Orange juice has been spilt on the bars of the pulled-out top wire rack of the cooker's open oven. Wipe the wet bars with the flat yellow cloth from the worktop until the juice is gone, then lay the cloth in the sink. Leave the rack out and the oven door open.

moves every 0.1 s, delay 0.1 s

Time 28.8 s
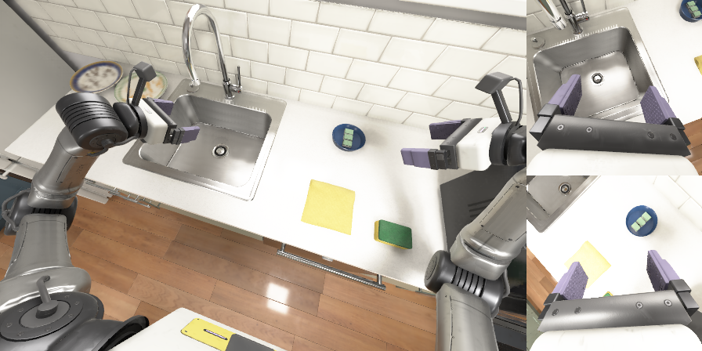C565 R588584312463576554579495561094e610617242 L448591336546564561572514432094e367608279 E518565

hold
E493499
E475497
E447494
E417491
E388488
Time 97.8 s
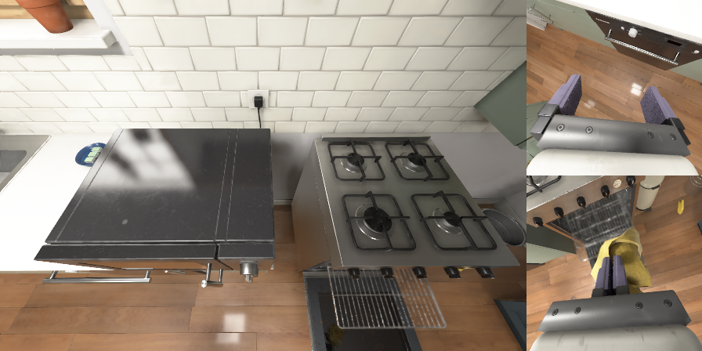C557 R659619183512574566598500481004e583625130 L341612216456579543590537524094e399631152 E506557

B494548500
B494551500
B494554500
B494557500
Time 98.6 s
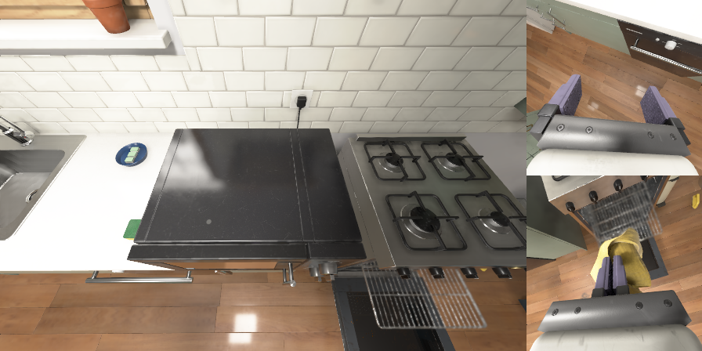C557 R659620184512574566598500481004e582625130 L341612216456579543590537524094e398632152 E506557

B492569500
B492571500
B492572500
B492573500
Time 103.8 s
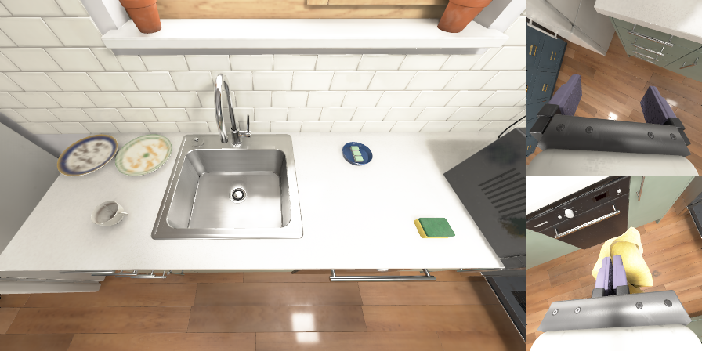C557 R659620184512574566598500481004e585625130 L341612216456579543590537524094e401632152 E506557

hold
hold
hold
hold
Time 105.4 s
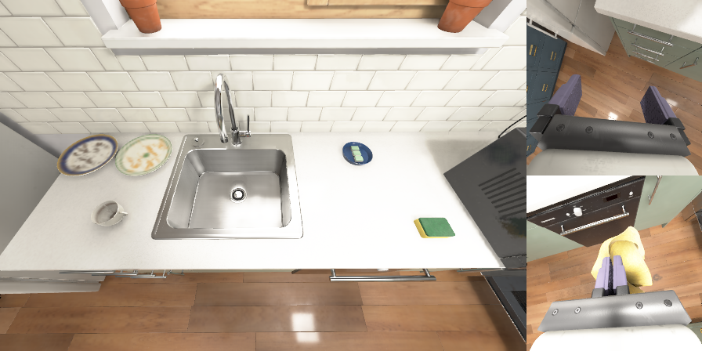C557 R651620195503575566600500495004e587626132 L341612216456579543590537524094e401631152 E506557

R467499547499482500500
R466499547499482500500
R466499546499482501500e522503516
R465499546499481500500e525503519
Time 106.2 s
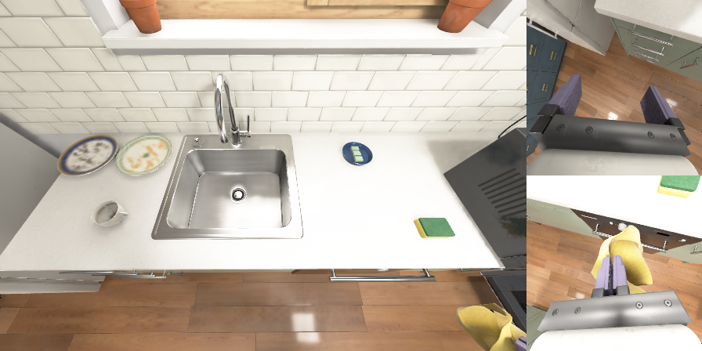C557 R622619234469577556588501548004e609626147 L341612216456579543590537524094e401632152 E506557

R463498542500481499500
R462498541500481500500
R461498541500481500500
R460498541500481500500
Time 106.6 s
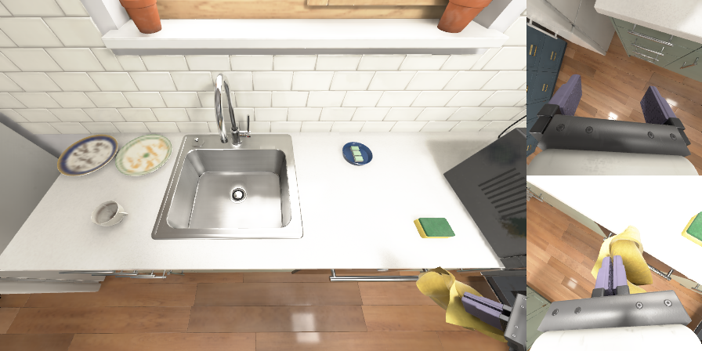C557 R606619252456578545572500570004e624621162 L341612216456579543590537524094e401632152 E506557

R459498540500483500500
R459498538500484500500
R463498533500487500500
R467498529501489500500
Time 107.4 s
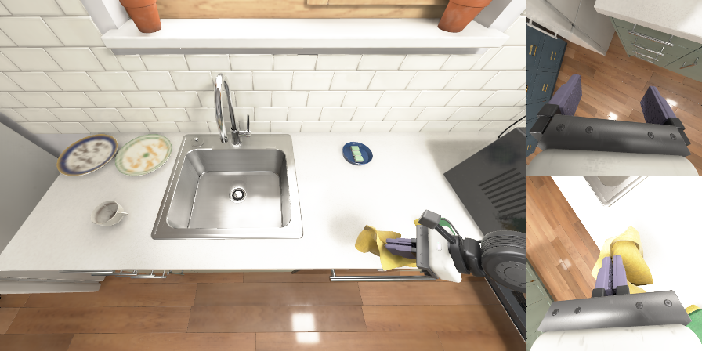C557 R577618278444579526542500591004e646595198 L341612216456579543590537524094e401631152 E506557

R480499516500496501500e487536533
R474500522500496501500e481543542
R465500530501495501500e472546555
R457499535501495501500e464544563
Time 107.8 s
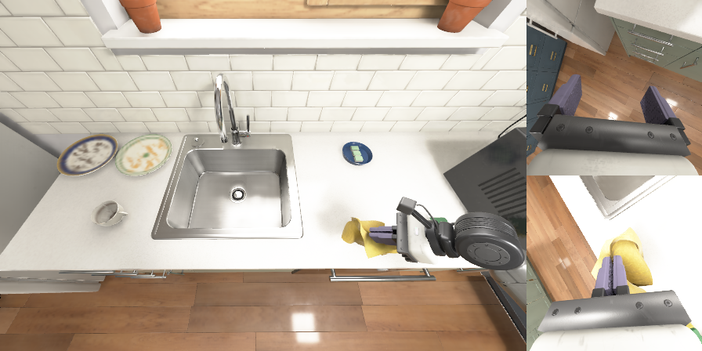C557 R568618286441578523536501593004e638612216 L341612216456579543590537524094e401631152 E506557

R454499536501496502500e461534561
R455500536501497502500e462524554
R457501536501499502500
R457501537501501502500
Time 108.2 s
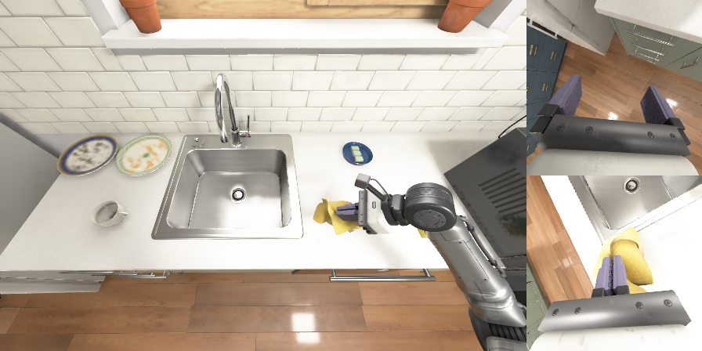C557 R549618301438576520531500595004e621624240 L341612216456579543590537524094e401632152 E506557

R457502538501502503500
R458503538502502503500
R459504539502503503500
R459505539501504503500
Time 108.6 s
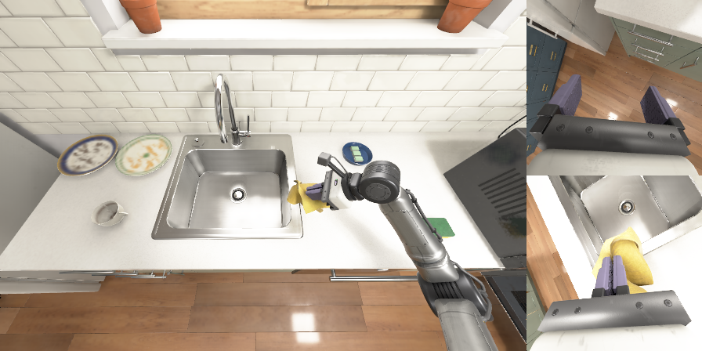C557 R530619317436573522533500594004e605627256 L341612216456579543590537524094e401632152 E506557

R460506539501505503500
R461508539501505502500
R461510540501505502500
R462514539501506502500
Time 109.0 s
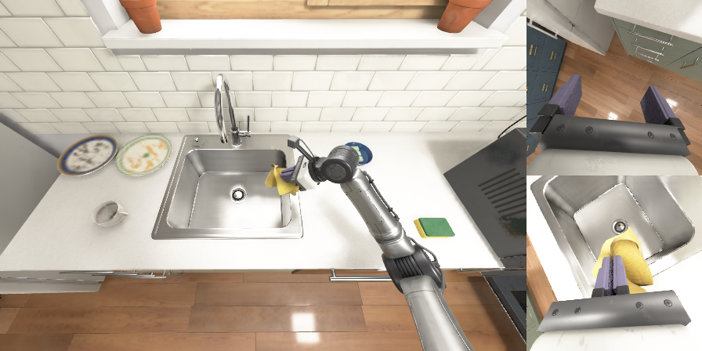C557 R513622334435571527538500592004e588627268 L341612216456579543590537524094e401632152 E506557

R463519538501507501500
R466529532500507500500
R471539525499506498500
R478549516498506496500
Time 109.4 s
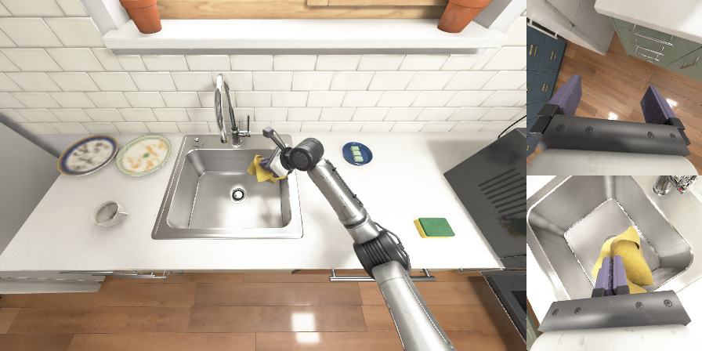C557 R497631348437571532546500589004e572628273 L341612216456579543590537524094e401632152 E506557

R484554508498505495500e480509497
R487557502497505494500e483510495
R488558501496504493500e481509495
R487558500496504494500e476509496
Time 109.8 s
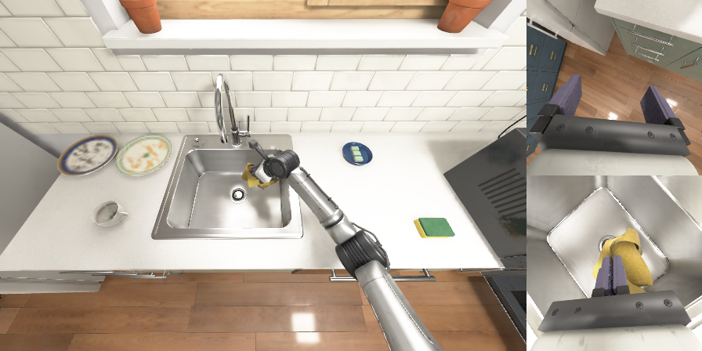C557 R490653352446577533552500586004e563631272 L341612216456579543590537524094e401632152 E506557

R487557501496504494500e474507496
R488553500496504494500e472503498
R488549500496503494500e471500499
R490542500497503495500e472498500
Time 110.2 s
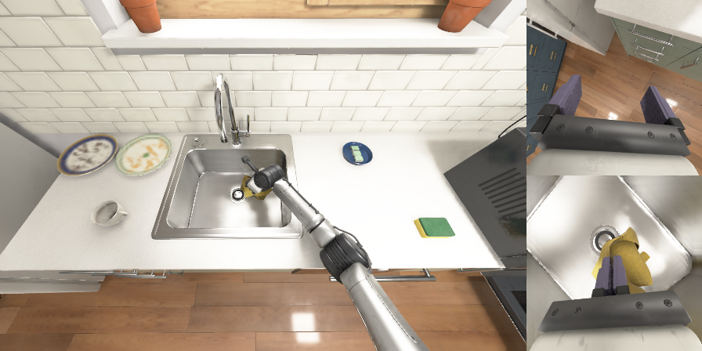C557 R484676352455584531556500583004e551632271 L341612216456579543590537524094e401632152 E506557

R492535500498503496500e475496501
R494526500498502497500e479495501
R496519501498501498500
R497510501499501499500
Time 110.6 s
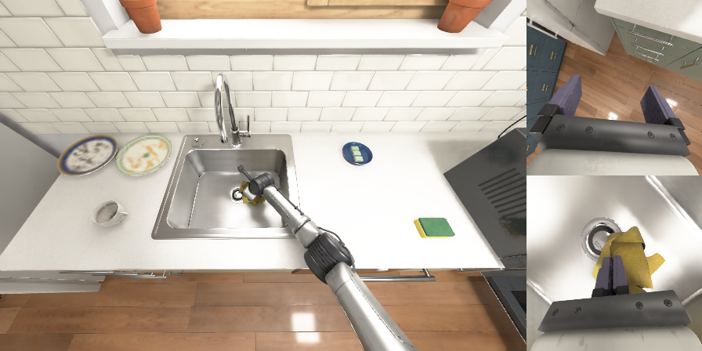C557 R480690352460587529559500581004e541630272 L341612216456579543590537524094e401632152 E506557

R499504500
hold
hold
hold
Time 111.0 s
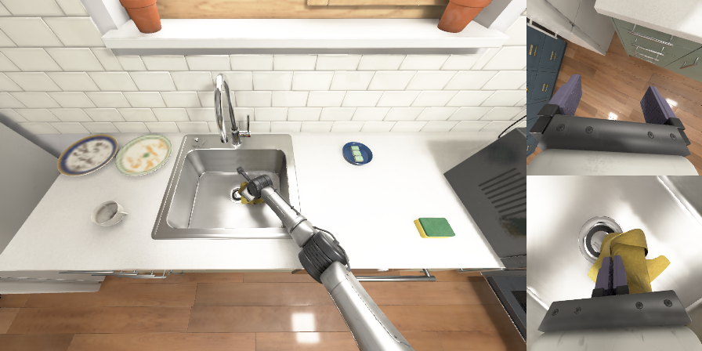C557 R480692352461587529559500581004e540630272 L341612216456579543590537524094e401631152 E506557

R500500500500500500534
hold
hold
hold
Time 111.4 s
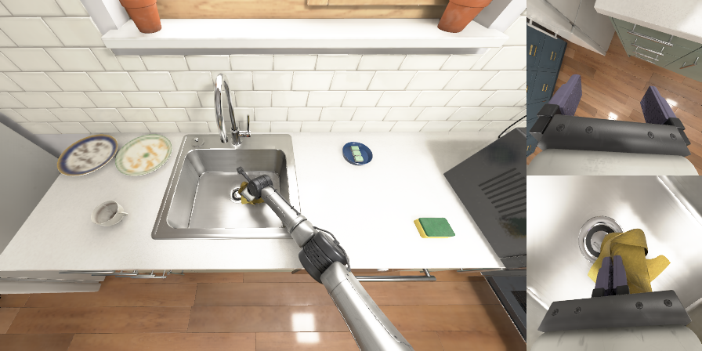C557 R480692352461587529559500581004e540630272 L341612216456579543590537524094e401631152 E506557

hold
hold
hold
hold
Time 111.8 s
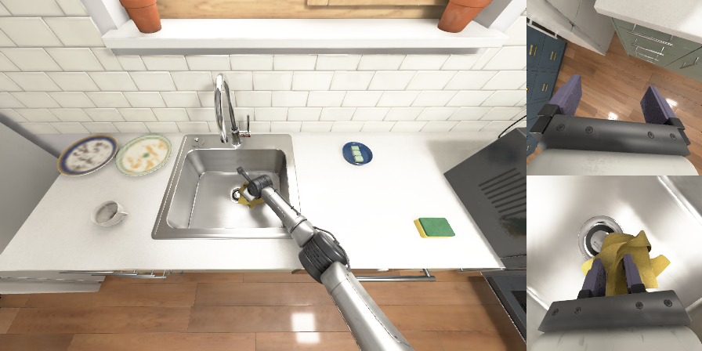C557 R480692352461587529559500581038e540630272 L341612216456579543590537524094e401631152 E506557

R501495500500500500523
R504485500501499501500
R507473500502498503530
R510463500503498504500
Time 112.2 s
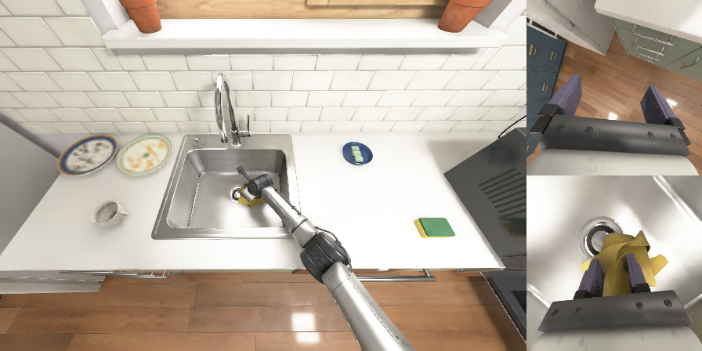C557 R481688352460587529559500581038e545632271 L341612216456579543590537524094e401631152 E506557

R511456500504497505536e532503500
R512453499504497506500e532500501
R513452499503496506526
R513451499503497506500
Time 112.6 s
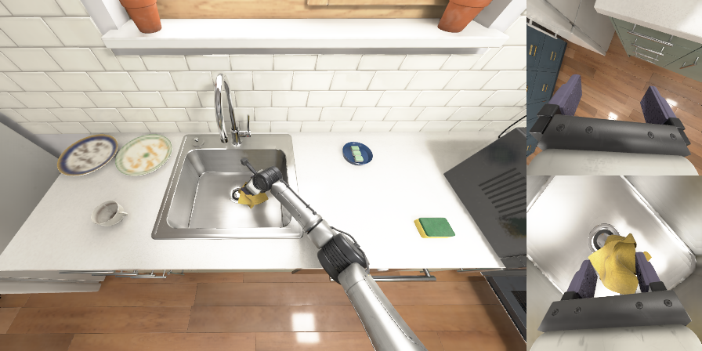C557 R486669352452582532555500583071e558633271 L341612216456579543590537524094e401632152 E506557

R512451500503497506516
R512451500503497506500
R512453500503497505503e519491506
R512457499503497505500e518490506
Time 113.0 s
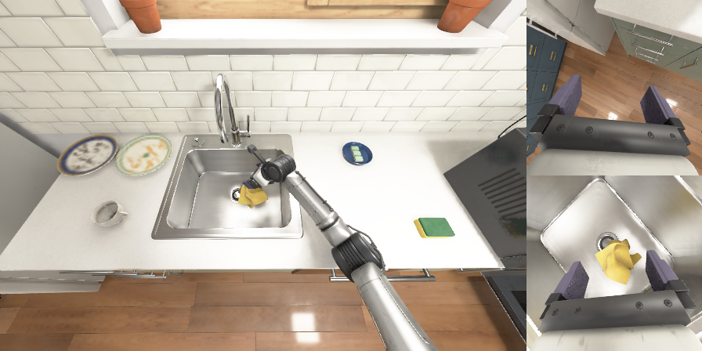C557 R491648351444576534552500586094e567630273 L341612216456579543590537524094e401632152 E506557

R510465499503497504500
R507475498502498503500
R504487498
R502495499500499501500
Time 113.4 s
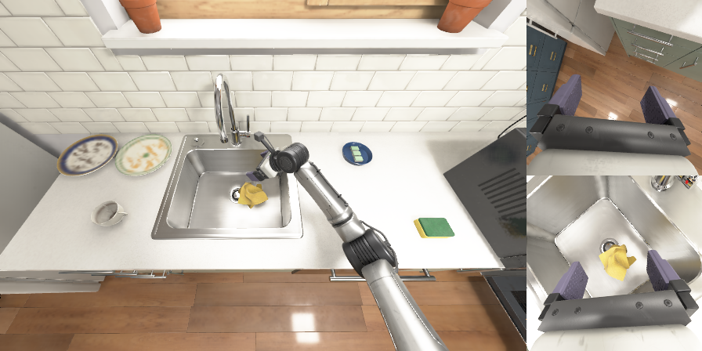C557 R495635351439572534549500587094e571628274 L341612216456579543590537524094e401632152 E506557

hold
hold
hold
hold
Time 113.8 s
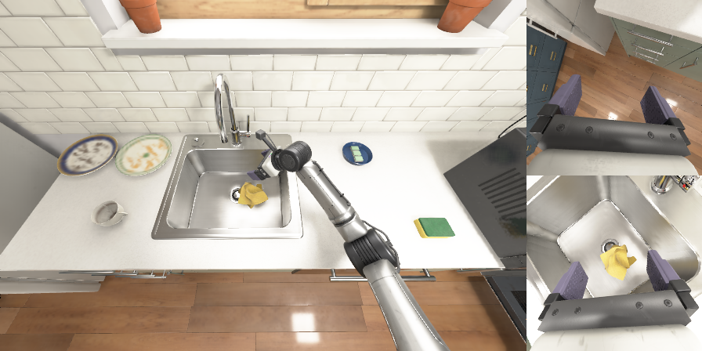C557 R495634350439571534548500588094e571628274 L341612216456579543590537524094e401632152 E506557

hold
hold
hold
hold
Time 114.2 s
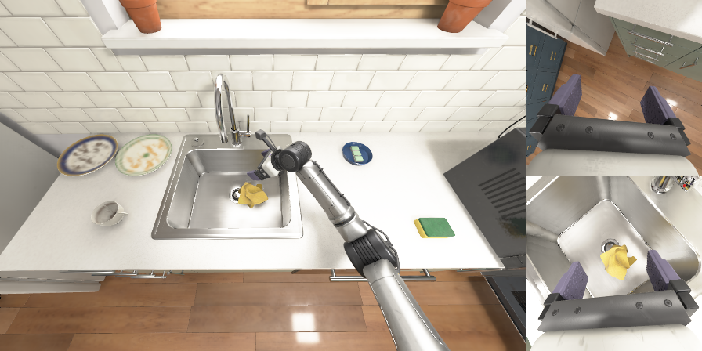C557 R495634350439571534548500588094e571628274 L341612216456579543590537524094e401632152 E506557

hold
hold
hold
hold
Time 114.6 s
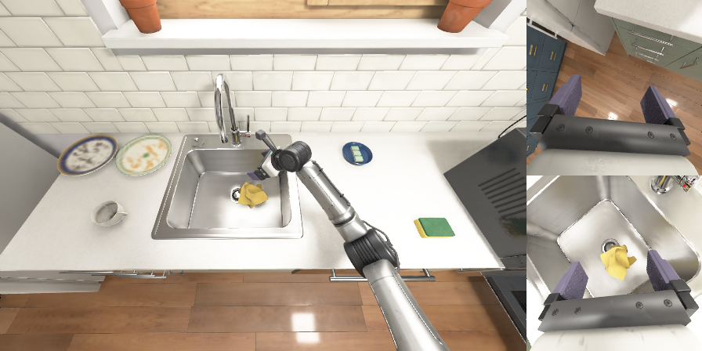C557 R495634350439571534548500588094e571628274 L341612216456579543590537524094e401632152 E506557

hold
hold
hold
hold
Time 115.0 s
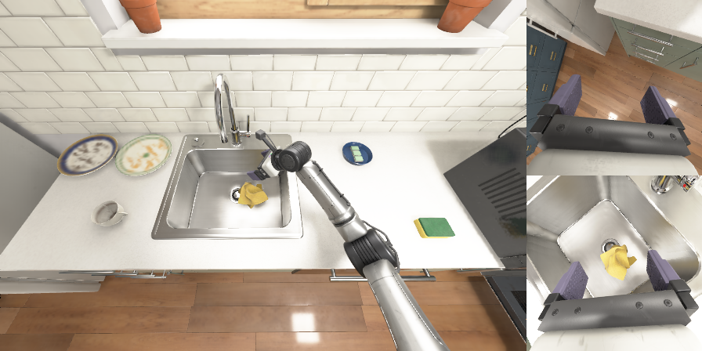C557 R495634350439571534548500588094e571628274 L341612216456579543590537524094e401632152 E506557

done
